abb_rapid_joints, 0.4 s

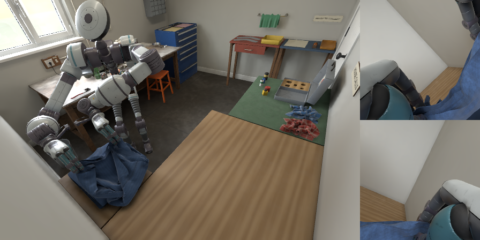R joints 79 33 -35 85 62 -38 -3, 965 -133 186, 45 42 -79, 72 36 60, 0, tips 22 53 150, 28 73 155, 6 70 153. L joints 129 16 -112 99 32 -105 109, 839 18 178, 42 40 -81, -76 -35 -56, 3, tips 23 -50 150, 28 -74 154, 5 -73 154. Torso joints 396. Base. Camera 1538 240 797, -76 15 -63, 26 96 -8
T_ROB_R: MoveAbsJ [79.2,33.0,-34.8,85.3,62.5,-38.0,-2.8], vmax, fine, tool0;
T_ROB_R: g_MoveTo 0.0;
T_ROB_R: Set_thumb [22.1,52.9,150.3];
T_ROB_R: Set_index [28.4,72.7,154.6];
T_ROB_R: Set_middle [6.2,69.5,152.9];
T_ROB_L: MoveAbsJ [128.5,15.9,-112.0,99.2,31.8,-105.1,108.6], vmax, fine, tool0;
T_ROB_L: g_MoveTo 3.0;
T_ROB_L: Set_thumb [22.8,-50.0,150.5];
T_ROB_L: Set_index [28.1,-73.7,154.1];
T_ROB_L: Set_middle [5.4,-73.0,154.0];
Set_torso [395.8];
Set_base [0.0,0.0,0.0];

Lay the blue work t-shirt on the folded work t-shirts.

T_ROB_R: MoveAbsJ [74.5,35.5,-33.3,88.5,64.3,-34.1,-4.7], vmax, fine, tool0;
T_ROB_R: Set_thumb [25.2,74.3,141.2];
T_ROB_R: Set_index [28.7,51.5,145.5];
T_ROB_R: Set_middle [6.7,62.3,149.6];
T_ROB_L: MoveAbsJ [127.0,13.2,-113.7,100.0,30.6,-108.6,111.3], vmax, fine, tool0;
T_ROB_L: g_MoveTo 0.0;
T_ROB_L: Set_thumb [25.4,-72.3,140.9];
T_ROB_L: Set_index [28.7,-53.8,146.0];
T_ROB_L: Set_middle [6.1,-63.6,149.6];
Set_base [0.1,0.0,0.0];
